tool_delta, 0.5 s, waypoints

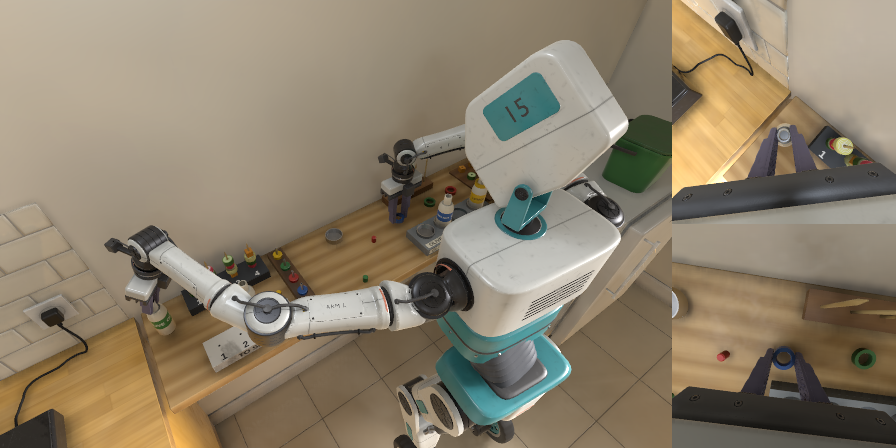R 169 917 935, -1 100 0, 84 0 54, 39. L -506 813 540, -37 93 5, 13 0 99, 22. Base. Camera 921, -3 71 70, 100 4 0

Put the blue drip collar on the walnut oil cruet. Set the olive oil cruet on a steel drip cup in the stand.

R440559389500500500461 L479549373496500511478 B500500500
